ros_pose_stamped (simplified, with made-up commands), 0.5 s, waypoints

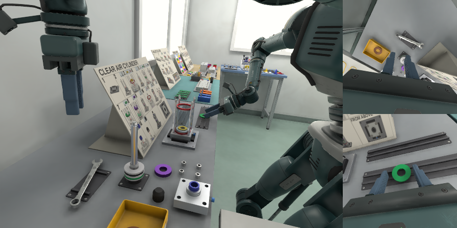R 361 -302 811, 84 -2 -55, -3 -100 0, 62. L 613 300 1011, 0 1 -100, 39 -92 -1, 25. Base. Camera 376 608 1143, 16 -92 -37, -98 -20 7
right_pose: {position: {x: 0.3613, y: -0.3018, z: 0.8110}, orientation: {x: 0.879, y: -0.012, z: 0.476, w: 0.007}}
right_gripper: {position: 0.0624}
left_pose: {position: {x: 0.6135, y: 0.2999, z: 1.0110}, orientation: {x: -0.980, y: -0.200, z: -0.004, w: 0.006}}
left_gripper: {position: 0.0251}
base: {forward: 0.0000, left: 0.0000, turn_left: 0.000}

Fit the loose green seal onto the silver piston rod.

right_pose: {position: {x: 0.3693, y: -0.3041, z: 0.8058}, orientation: {x: 0.879, y: -0.012, z: 0.476, w: 0.007}}
right_gripper: {position: 0.0564}
left_pose: {position: {x: 0.6133, y: 0.3002, z: 1.0105}, orientation: {x: -0.980, y: -0.200, z: -0.004, w: 0.006}}
